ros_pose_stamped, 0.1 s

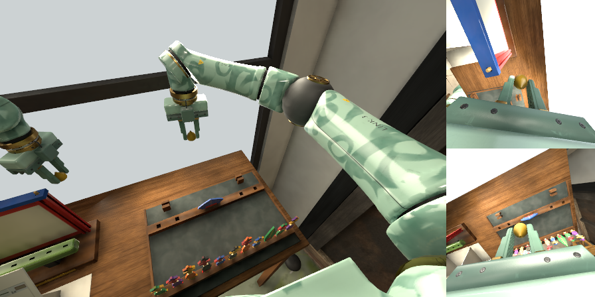R 537 -58 345, 0 0 -100, -8 -100 0, 27. L 551 340 281, 0 0 -100, 94 -33 0, 27. Base. Camera 105 -25 688, 69 -22 -69, -31 -95 0
right_pose: {position: {x: 0.5366, y: -0.0582, z: 0.3455}, orientation: {x: -0.999, y: 0.041, z: 0.000, w: 0.001}}
right_gripper: {position: 0.0271}
left_pose: {position: {x: 0.5506, y: 0.3402, z: 0.2809}, orientation: {x: 0.816, y: 0.578, z: 0.002, w: 0.000}}
left_gripper: {position: 0.0269}
base: {forward: 0.0000, left: 0.0000, turn_left: 0.000}

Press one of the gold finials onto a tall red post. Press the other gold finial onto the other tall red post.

right_pose: {position: {x: 0.5364, y: -0.0581, z: 0.3452}, orientation: {x: -0.999, y: 0.041, z: 0.000, w: 0.001}}
right_gripper: {position: 0.0000}
left_pose: {position: {x: 0.5612, y: 0.3715, z: 0.3151}, orientation: {x: 0.770, y: 0.639, z: 0.004, w: -0.001}}
left_gripper: {position: 0.0000}
base: {forward: 0.0000, left: -0.0001, turn_left: 0.000}
